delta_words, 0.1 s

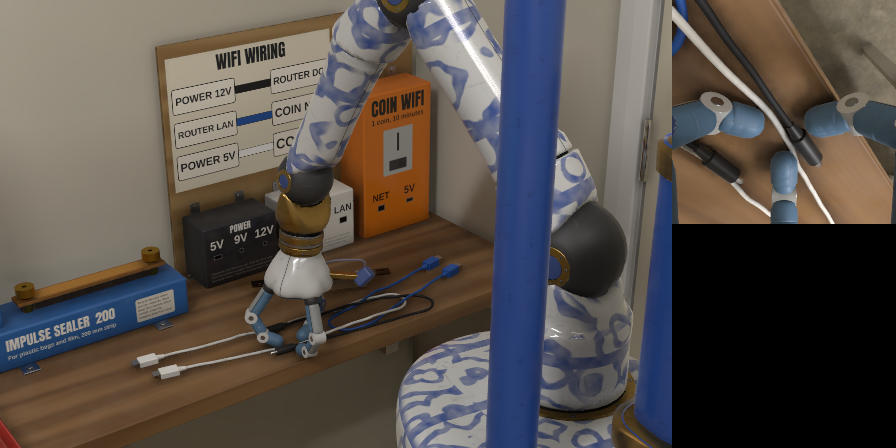R -74 789 1336, -9 99 -4, -49 -8 -87, 29, tips 0 -22 132, 20 11 132, -20 11 132. Base. Camera 790, -1 41 91, 100 2 0

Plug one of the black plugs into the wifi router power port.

R right 0 tipaway 0t500500500i500500500m500500500 B500500500
